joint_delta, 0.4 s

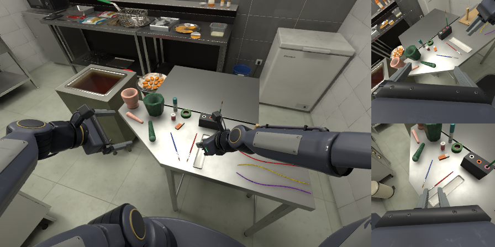R joints -30 29 1 116 19 10 135, 431 77 1012, 34 57 -75, 82 -56 -6, 23. L joints 38 -31 -9 129 40 52 59, 315 336 1138, 77 -24 -59, -54 -73 -41, 110. Torso joints 529. Camera 47 24 1542, 64 20 -74, 30 -95 0

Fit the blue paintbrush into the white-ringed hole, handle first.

R198671307478635324666500 L500500499500500501499500
